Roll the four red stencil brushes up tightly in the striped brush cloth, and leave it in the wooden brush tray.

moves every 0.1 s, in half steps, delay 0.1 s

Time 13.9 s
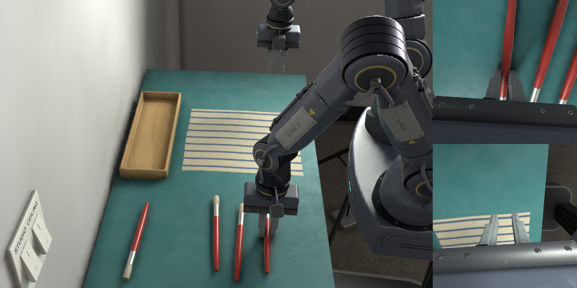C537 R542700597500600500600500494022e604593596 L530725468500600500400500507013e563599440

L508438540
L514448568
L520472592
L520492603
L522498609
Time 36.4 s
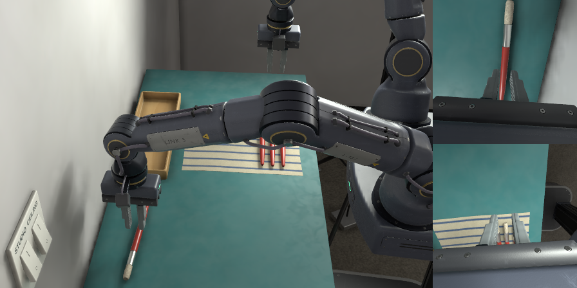C537 R543700597500600500600500494022e605593596 L460716463500600500401500510018e532631445

L504532502
L504538502
L503536499
L503530499
L503520499
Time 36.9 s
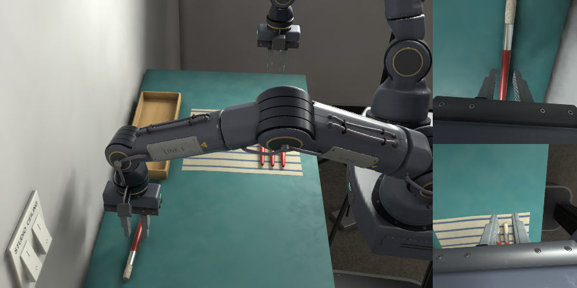C537 R543700597500600500600500494022e605593596 L460725463500600500401500510028e530635445

L502510501
hold
hold
L503498499
L503498499499500502472
hold
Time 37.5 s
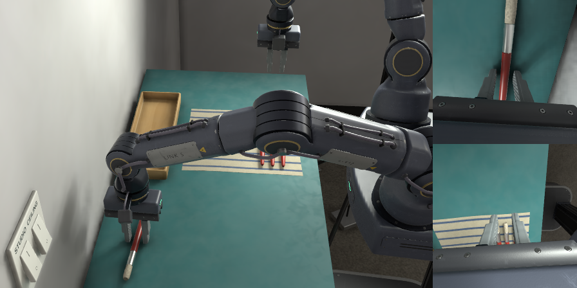C537 R543700597500600500600500494022e605593596 L460727463500600500401500510028e530635445

hold
hold
hold
hold
L502494501
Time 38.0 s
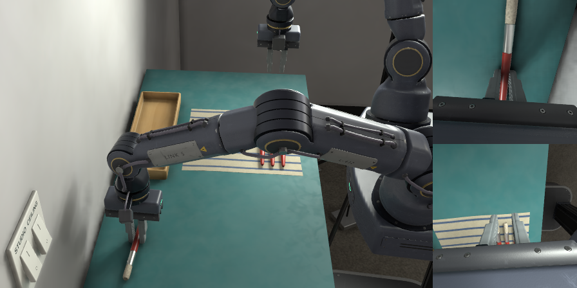C537 R543700597500600500600500494022e605593596 L460727463500600500401500510013e530635445

L502476501
L504454505
L519440524
L537440546e522456505
L552460568501498498500
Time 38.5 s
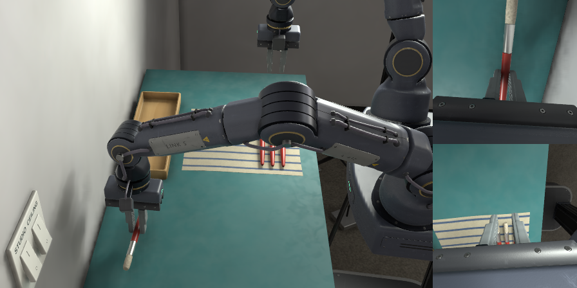C537 R543700597500600500600500494022e605593596 L463717466499600500401499510013e534627446

L561484582
L565496591
L565498591
L568500590500498500500
L567498587
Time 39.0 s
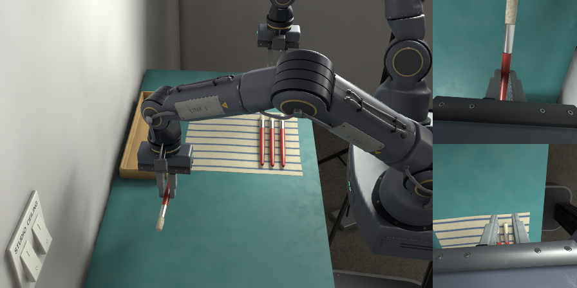C537 R543700597500600500600500494022e605593596 L479714489500600500400500509013e539618453

L567498592
L565498591
L566500589500498500500
L568500590
L566498589
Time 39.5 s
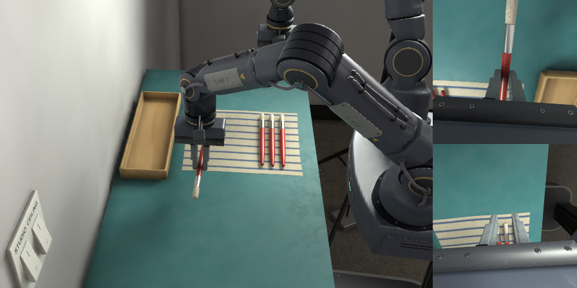C537 R543700597500600500600500494022e605593596 L497714513500600499400500508013e542613466

L568498590
L568498590503498499500
L566498589
L564500588
L564502588500500500500
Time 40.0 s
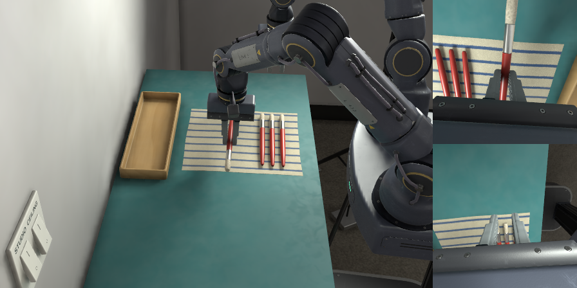C537 R543700597500600500600500494022e604593596 L514714537500600500400500507013e546612481

L558516575
L547532561
L529546535
L513548514
L504540502502498501500
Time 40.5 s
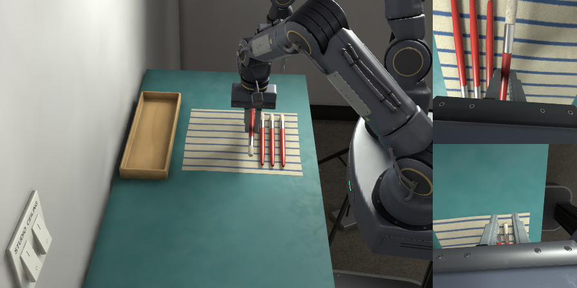C537 R543700597500600500600500494022e604593596 L526722553500600500400500506013e547617495

L501526498
L501512498500500500500
hold
hold
hold
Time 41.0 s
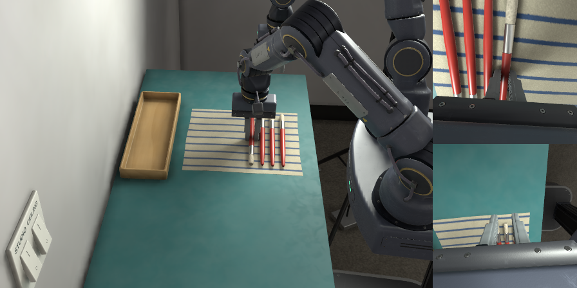C537 R543700597500600500600500494022e604593596 L526727554500600499400500506013e546619496

L502498496500500500510
L502498496500500500505
hold
hold
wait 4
R507506490 L503488499
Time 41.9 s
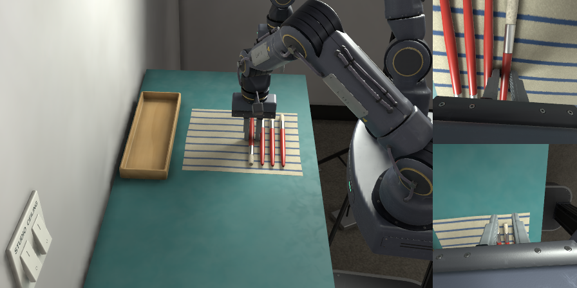C537 R543700597500600500600500494022e604593596 L526727554500600500400500506018e546619496

R517522475 L504466497
R530540459 L513446489
R540554446499500502500 L528440472
R544558442 L547454454
R544552442 L562478442
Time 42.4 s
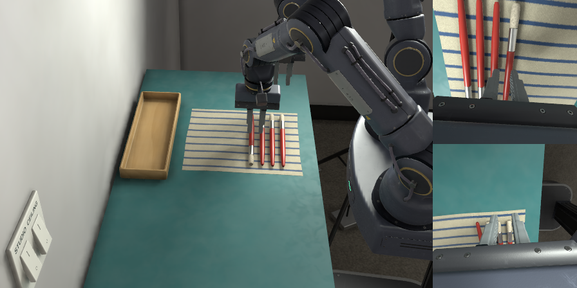C537 R549710588500600500600500494022e601594595 L530716550500600500400500506018e551610489

R539540448 L568496439
R534528452 L571504433
R524516467 L565506437
R513506484 L559510443
L551512455
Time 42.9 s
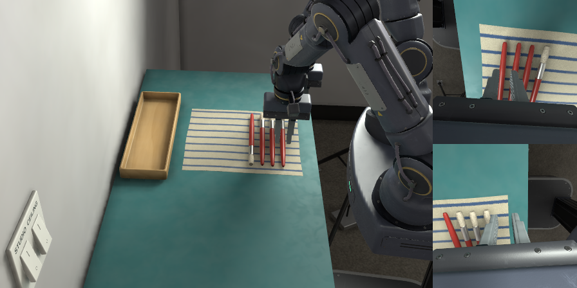C537 R557718577500600500600500494022e597594593 L547716534499600500400499506018e559600480

L542514463
L527510474
L514506487
hold
hold
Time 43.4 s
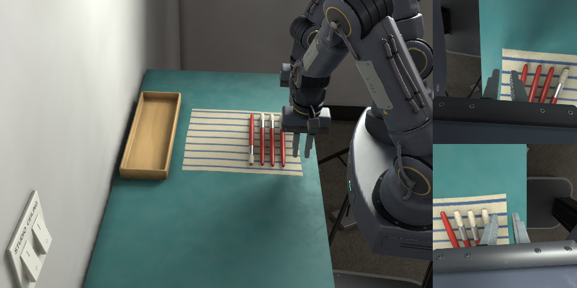C537 R557718577500600500600500494022e597594593 L555719527500600500400500506018e561599479

hold
R501516498 L501516498500500500504
R499534497 L501532498
R498536499 L501536498
R500528500 L503528499
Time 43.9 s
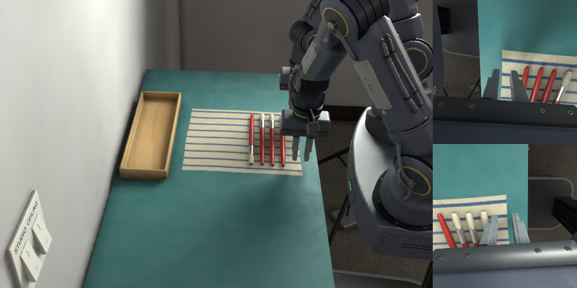C537 R557723577500600500600500494022e590596593 L554723527500600500400500506020e559601483

R503518499500502500500 L503518499
R504512497 L503512499
R501508498 L501508498
R501506498 L501506498
hold
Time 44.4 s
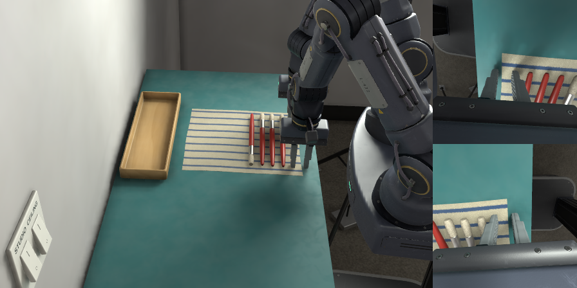C537 R557727577500600500600500494022e586598593 L554727527500600500400500506022e558602485

hold
R503504499500500500478 L501504498500500500478
hold
hold
hold
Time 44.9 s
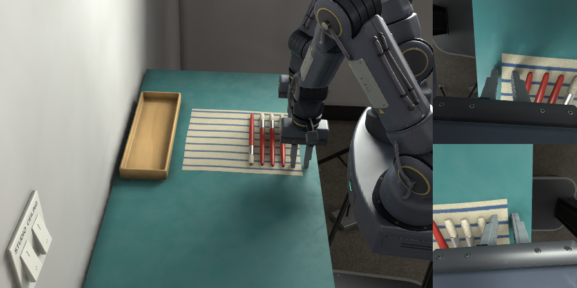C537 R557727577499600500600501494022e586598592 L554727527499600500400499506016e559602485

hold
R504504500
hold
hold
R502496501 L500498496
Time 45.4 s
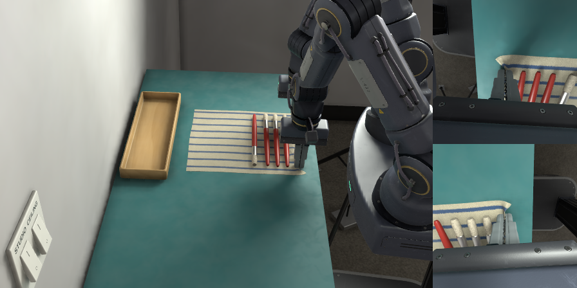C537 R557727577499600500600501494002e586598593 L554727527499600500400499506002e559602485

R499484502 L497484496
R490472502 L490472497
R479468500 L480468499
R468472501 L467474498
R459480501 L458482498
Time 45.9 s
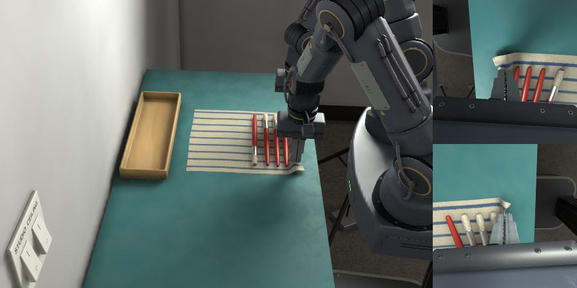C537 R552721577500600500600500493002e591596594 L550721527499600500400499506002e558601480

R453490503 L455492499
R451498503 L453500500500500500500
R452504502 L450504501
R452506502 L448506500
R453508503 L453508500
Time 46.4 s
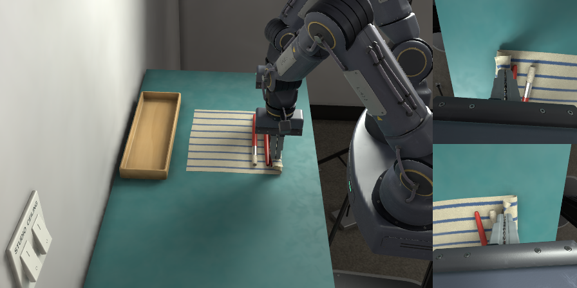C537 R539721578500600499600500493002e583600594 L536721528500600500400500506002e553605477

R455508504 L457508500
R468506501 L467506498
R487502500 L485504499
R498498499
hold
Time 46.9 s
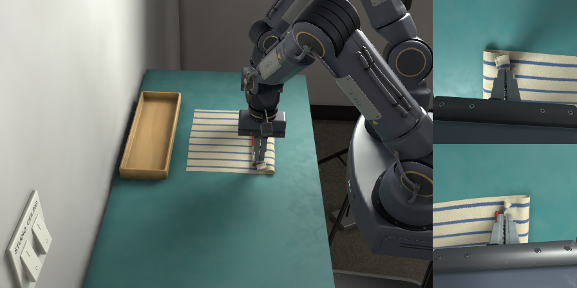C537 R532723578500600500600500494002e578603594 L529723528500600500400500506002e549608478

R502498501
hold
hold
hold
R503498499500500500511 L502498496500500500512
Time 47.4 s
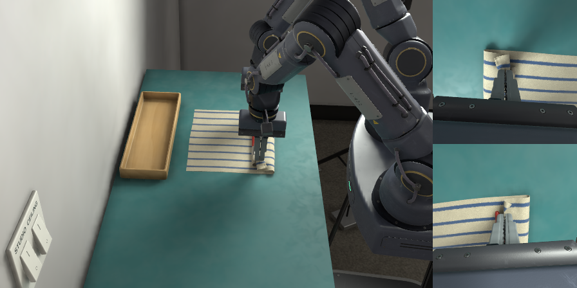C537 R532723578500600499600500494002e579603594 L529723529500600500400500506002e549608478

hold
hold
hold
hold
hold
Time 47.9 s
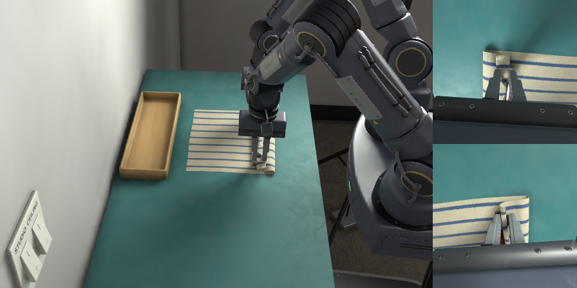C537 R532723578500600499600500494013e579603594 L529723528500600500400500506014e549607477

R494500499 L495500502
R482502500 L481502501
R470502500 L470502500
R466500500 L466500500
R454488501 L456490502
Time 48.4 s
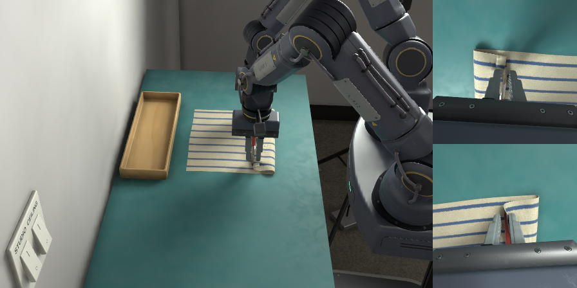C537 R526723579500600499600500494013e575605594 L523723529500600500400500506014e547610477

R438472501 L437472503
R419464503 L418464502
R405468504 L406468503
R401480504 L401480504
R403492503 L402492505
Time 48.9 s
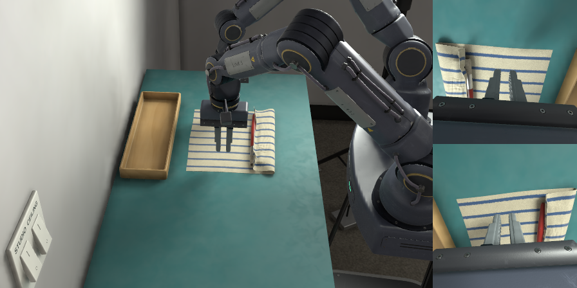C537 R504716580500600499600500494013e566611593 L501716530500600500400500506014e541616476

R412502504 L412502504
R427508502 L427508502
R452506502 L452508502
R480502499 L480504499
R498498499
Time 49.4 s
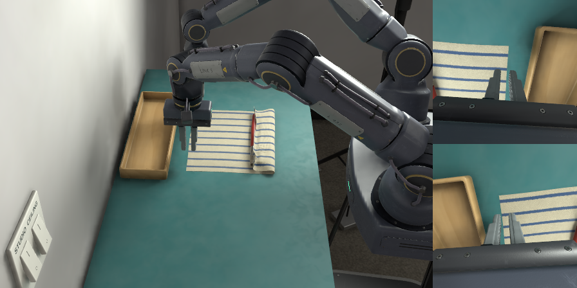C537 R487718581500600499600500494013e556621591 L485718531500600500400500506014e534626479

hold
hold
R503520499500500500509 L504520500500500500509
R503540499 L507538499
R503542499 L508540497
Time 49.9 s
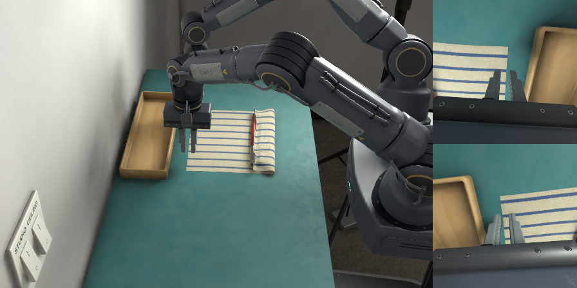C537 R488722581500600499600500494014e555623591 L485722531500600500400500506019e534628480

R501532498 L505530498
R503518499 L503518499
R503512499 L503512499
R503506499 L503508499
R501504498 L503506499
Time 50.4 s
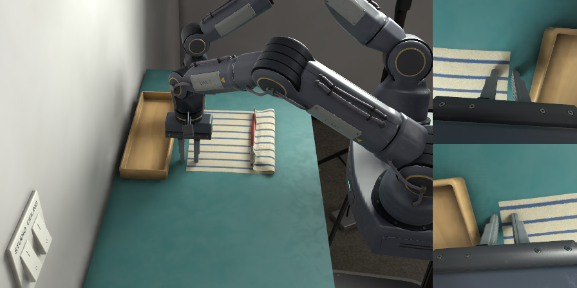C537 R488727581500600499600500494022e553626591 L486727531500600500400500506023e533630481

hold
hold
hold
R503502499500498500478 L501502498500500500478
hold
hold
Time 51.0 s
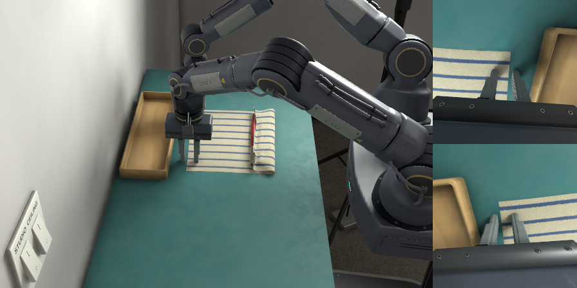C537 R488727581500600499600500494016e553626591 L486727531500600500400500506023e532630481

R500502500
hold
hold
R503500499 L503500499
R507482499 L505482498
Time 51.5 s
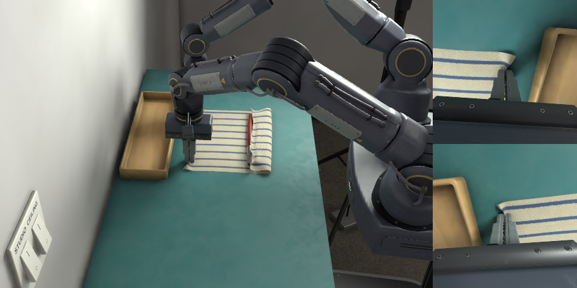C537 R488727581500600499600500495002e553626591 L486727531500600500400500506002e532630481

R512458499 L510458498
R524430497 L523430499
R536412496 L538412497
R550406495 L552406496
R562408494 L562408494
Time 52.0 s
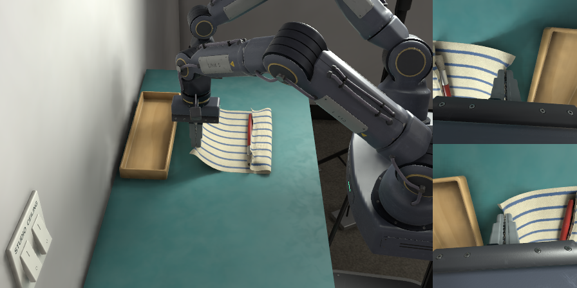C537 R495709580500600499600500494002e564613592 L493709531500600500400500506002e540617476

R574418496 L573418495
R583428496 L582428495
R594440493 L594440493
R601454492 L601456492
R607472493 L607472493e549460471
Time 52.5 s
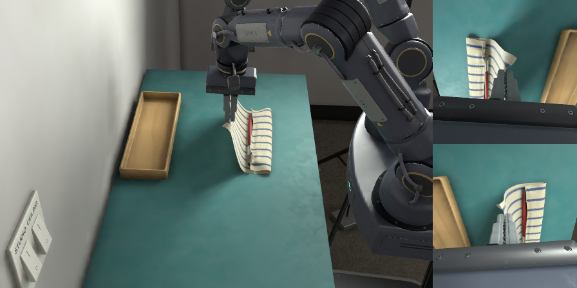C537 R518692579499600499600500494002e587598593 L516692529500600500400500506002e555601468

R607490493 L609490494e544468476
R610510492 L610510492e541474483
R606528492 L606526492
R600548494 L599546493
R589562495 L587564494
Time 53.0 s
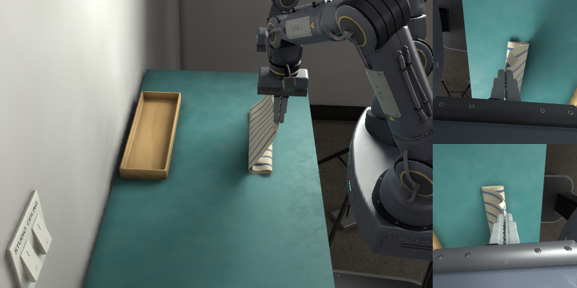C537 R546696577500600499600500494002e608591593 L544696527500600500400500506002e565595465

R574578496 L573580495
R558586497 L561586496
R540584496 L542584497
R527576496 L526576498
R515562497 L514562499
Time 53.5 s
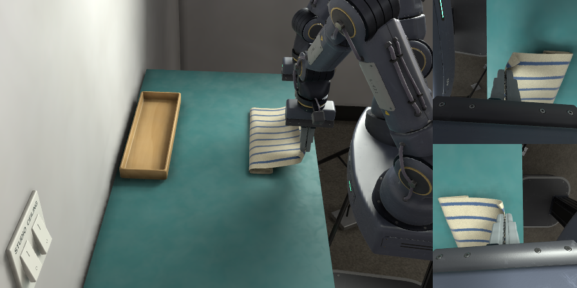C537 R560718577500600499600500494002e599594595 L557718527500600500400500506002e562598478

R508548497 L508548497
R504526497 L504528497
R501508498
hold
hold
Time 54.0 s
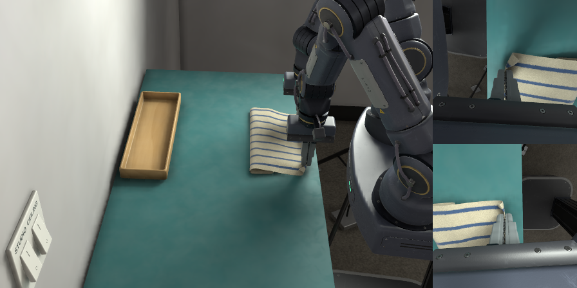C537 R560725577500600499600500494002e592596595 L558725527500600500400500506002e560601483

hold
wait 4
R501500498502500501533 L501498498500500500533
hold
R501498498
hold
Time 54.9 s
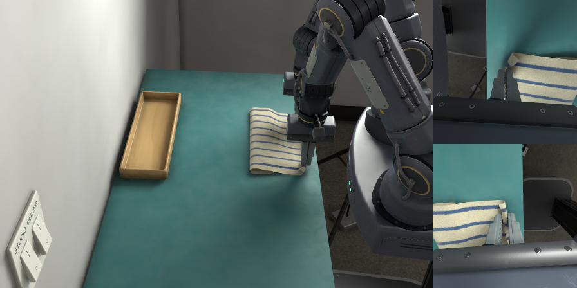C537 R560725577500600500600500495025e591596594 L558724527500600500400500506005e560601483

hold
hold
hold
hold
R499490497 L500490500
R494468495 L495466504
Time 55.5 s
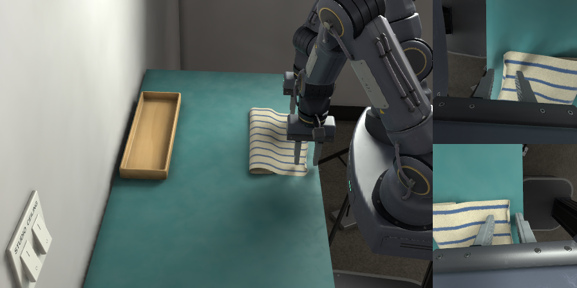C537 R560724577500600500600500494035e592596594 L558724527500600500400500506035e560601482

R480456483 L480456517
R458464464 L459468535
R442486456 L442488546
R442506460 L443506544
R452518470 L455518533
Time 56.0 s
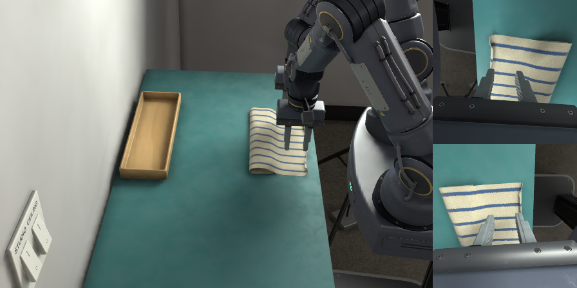C537 R550718570500600500600500494035e589596592 L548718535500600500400500506035e556603482

R471526482 L471526516
R485526494 L484526505
R492518498 L491520500
R491508500 L491508500
R485502499 L485502499
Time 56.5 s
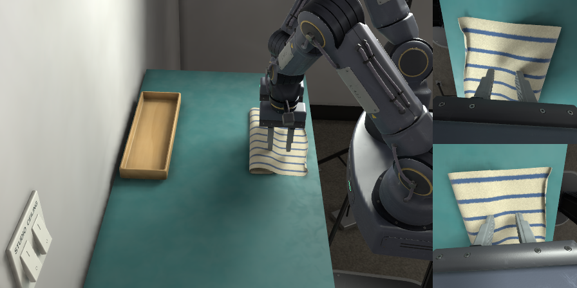C537 R543724567500600500600500494035e580600590 L542724538500600500400500506035e552608486

R473500499 L473500499
R461502502 L462500500
R456500502 L454500501
R453500503 L452500502
R453502503 L453500503
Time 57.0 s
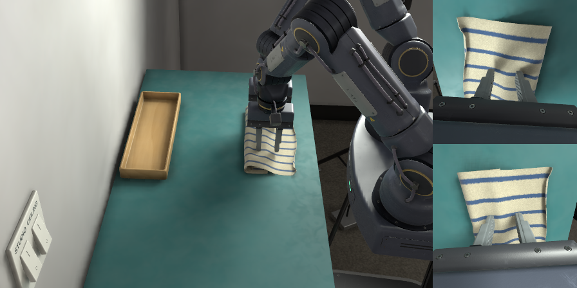C537 R534724567500600500600500494035e575603591 L532724539500600500400500506035e548611485

R453500503 L453500500
R454500501 L454500501
R453500500 L453500500
R463500501 L462500500
R481502501 L482504500
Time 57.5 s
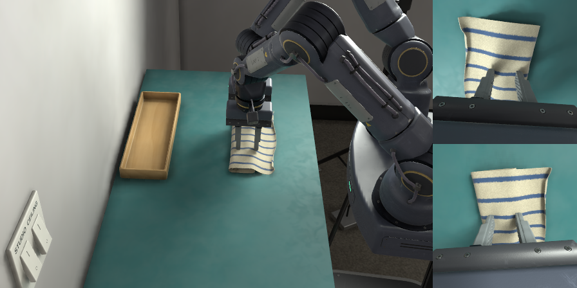C537 R521724568500600500600500494035e569608591 L519723540500600500400500506035e543616484

hold
hold
hold
L503502499500500500500
R503500499500502500540 L503500499500500500540
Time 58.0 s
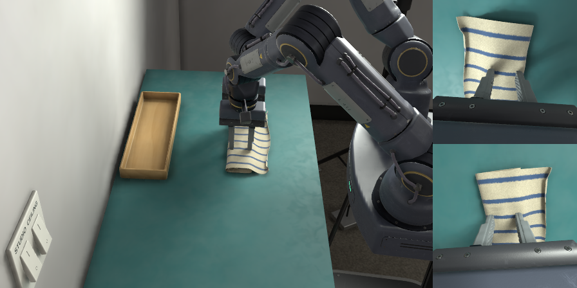C537 R519724568500600500600500495034e569608591 L518723540500600500400500506035e543616484

R504488500500500500540 L505490498500500500540
R504476502500500500540 L505478496500500500540
R503470520500500500540 L504472480500500500540
R503476542501500498527 L501474460500498500500
R502486557 L498484444
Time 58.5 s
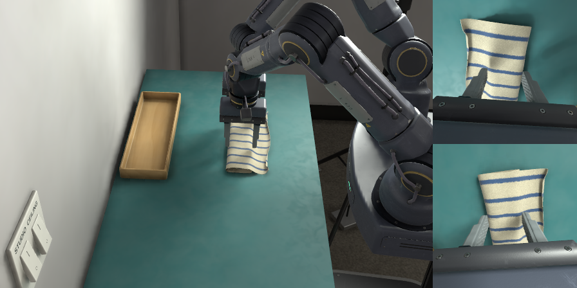C537 R520719571500600500600500494070e573606594 L518719537500600500400500506072e545612479

R502496560500498500500 L496496439
R502500556 L498500443
R503500547 L498500452
R502498526 L500500470
hold
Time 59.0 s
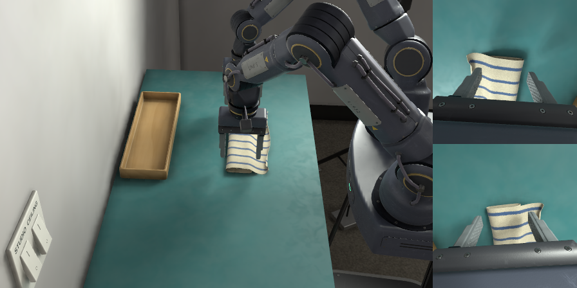C537 R520718586500600500600500495076e576607599 L517718523500600500400500505076e546609470

hold
hold
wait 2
R504500497
hold
hold
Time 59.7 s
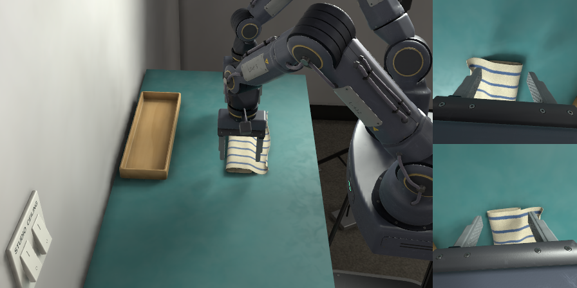C537 R520719586500600500600500495076e576607599 L517718523500600500400500505076e546609470

hold
R501512498 L502514496
R500526496 L502528496
R502532496 L502532496
R501528498 L501526498
R503520499 L501520498
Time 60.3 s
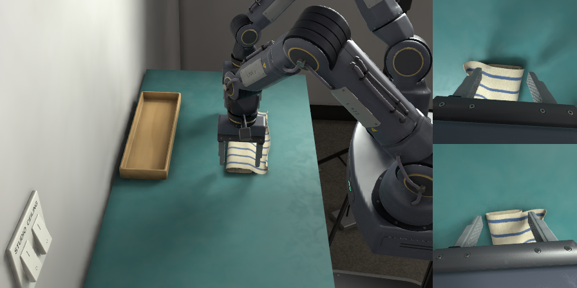C537 R520724585500600500600500495076e573609599 L517724522500600500400500505076e544612472

R503512499 L501512498
L501506498
hold
hold
R501500498
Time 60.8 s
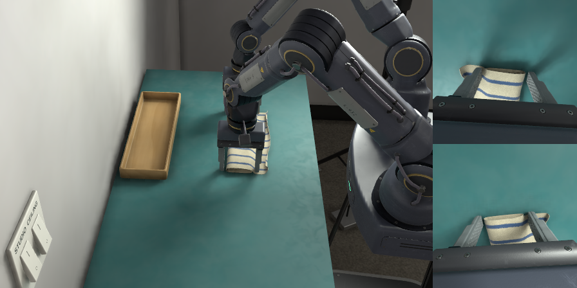C537 R520726585500600500600500495076e572610599 L517727522500600500400500505076e543613473

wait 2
L503498499
R503498499500500500460 L503498499500500500460
R503500499500500500460 L503500499500500500460
R501500498500500500460 L501502498500500500460
R501502498 L501502498500500500460
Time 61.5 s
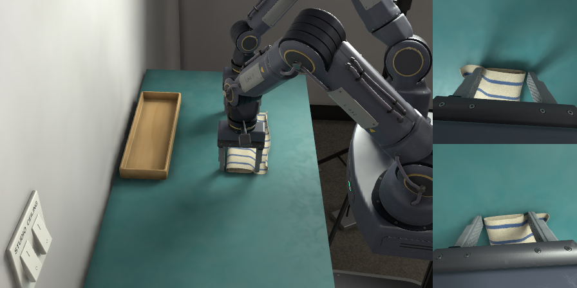C537 R520727585500600500600500495076e571611599 L517727522500600500400500505063e543613473

R501500498500500500460 L501502498500500500490
R503500499500500500490 L501500498500500500490
R501498498502500501490 L501500498500500500490
R501498498502500501490 L501500498500500500490
R501498498500500500490 L503500499502500501490
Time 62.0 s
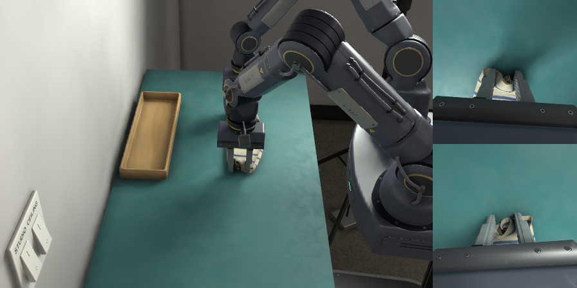C537 R520727585500600500600500495043e571611599 L517727522500600500400500505036e543613473

R503500499500500500490 L503498499502500501490
R503500499499500502490 L501498498500500500490
R503498499499500502490 L501500498500500500490
R501498498500500500490 L503500499500500500490
R501500498500500500490 L503498499500500500490
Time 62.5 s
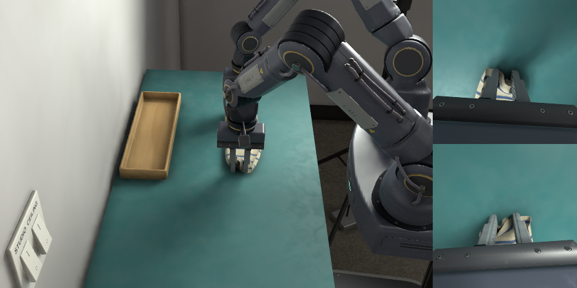C537 R520727585500600500600500495037e571610599 L517727522500600500400500505020e543613473

R501500498500500500490
R503498499500500500491
R501498498500500500494 L501500498
R501498498500500500493 L501500498500500500495
R501500498500500500495 L501500498500500500495
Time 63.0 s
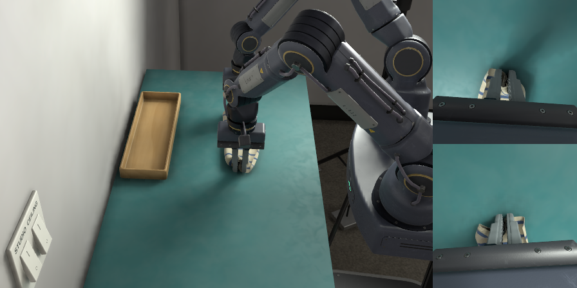C537 R520727585500600500600500495003e571611599 L517727522500600500400500505005e543613473

hold
hold
hold
hold
hold
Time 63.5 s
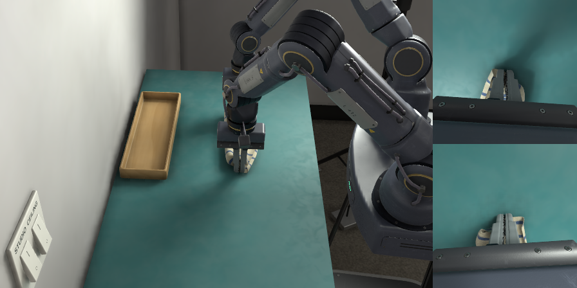C537 R520727585500600500600500495002e571611599 L517727522500600500400500505004e543613473

hold
R503480499 L501482498
R500460500 L501460498
R496438498 L496438500
R485426499 L486426501501500503500
